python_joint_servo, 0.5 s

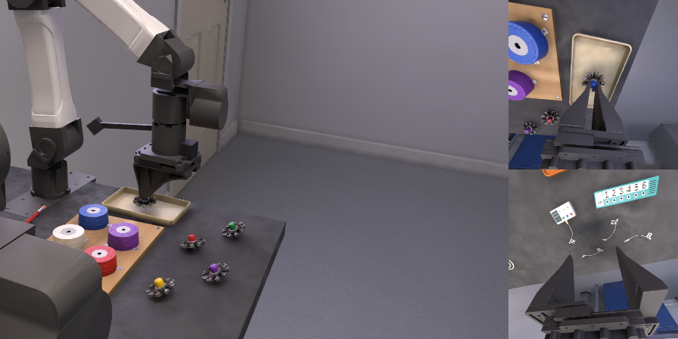R joints 1 27 73 82 91 0, 399 -297 915, -3 -2 -100, -2 100 -1, 75. L joints -6 -7 131 56 90 -5, 243 323 836, 1 1 -100, -1 100 1, 10. Camera 670 -472 1271, -26 89 -39, 94 32 10
right.servo_j([0.017, 0.470, 1.271, 1.434, 1.586, 0.002])
right.gripper.move(0.075)
left.servo_j([-0.099, -0.118, 2.281, 0.971, 1.576, -0.091])
left.gripper.move(0.010)

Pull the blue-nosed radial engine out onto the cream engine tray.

left.servo_j([-0.099, -0.116, 2.302, 0.949, 1.576, -0.091])
left.gripper.move(0.032)
